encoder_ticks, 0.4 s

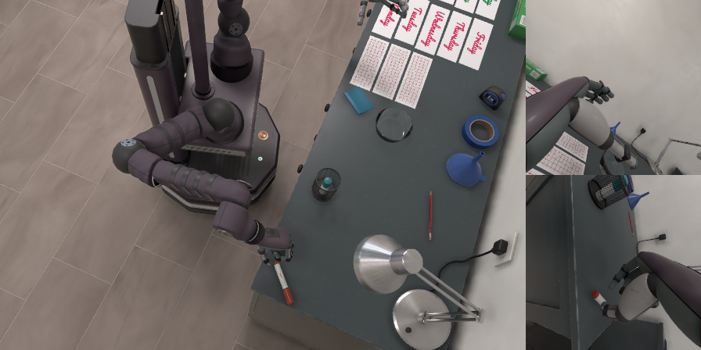R joints -35 -55 -47 114 -53 57 -52, 300 -659 898, 22 -45 -86, 90 44 -1, 13, tips 15 21 139, 15 64 141, 7 35 80, -9 33 70, -22 32 62. L joints 15 -7 10 117 105 48 -53, 532 87 1099, 26 -97 -1, -92 -24 -30, 114, tips 15 24 137, 21 -109 141, 4 -109 141, -13 -110 136, -28 -111 118. Torso joints 288. Camera 215 -969 2271, 1 38 -92, 99 11 6
1647,1419,1519,3342,1440,2696,1460,13,15,21,139,15,64,141,7,35,80,-9,33,70,-22,32,62,2224,1965,2159,3376,3241,2597,1444,114,15,24,137,21,-109,141,4,-109,141,-13,-110,136,-28,-111,118,288

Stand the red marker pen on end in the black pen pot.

1638,1414,1474,3352,1421,2662,1450,13,14,21,139,15,64,141,7,35,79,-9,33,70,-22,31,62,2224,1965,2159,3376,3241,2597,1444,114,15,24,137,21,-109,141,4,-109,141,-13,-110,136,-28,-111,118,288
